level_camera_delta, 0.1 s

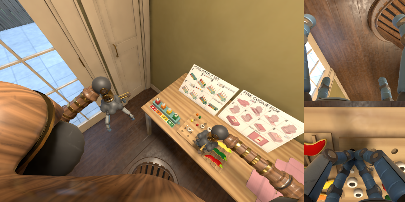R 368 883 199, 0 100 0, 3 0 100, 7, tips 0 -13 179, 13 0 180, 0 13 179, -14 0 180. L -230 667 344, 0 100 -1, 96 0 -29, 195, tips 0 110 179, 110 0 179, 0 -110 179, -110 0 179. Base. Camera 935, 0 83 56, 100 0 0

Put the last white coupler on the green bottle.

R484478522500500500493t500507497i489499494m500492495r511500494 L500500500500500500500 B500500500
